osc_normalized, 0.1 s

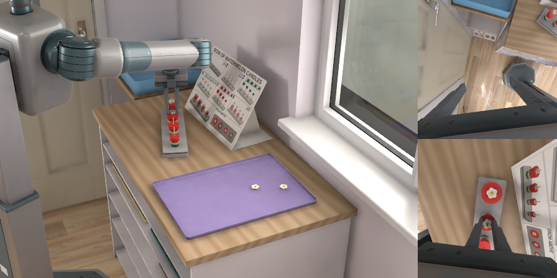R 634 -21 89, 0 1 -100, 74 -67 0, 26. L 384 546 435, 0 0 -100, 0 -100 0, 128. Base. Camera -868 -1659 1238, 63 60 -50, 69 -73 -1

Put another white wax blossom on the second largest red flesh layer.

[0.000, 0.000, 0.000, 0.000, 0.000, 0.000, 0.39, 0.000, 0.000, 0.000, 0.000, 0.000, 0.000, -1.00, 0.000, 0.000, 0.000]
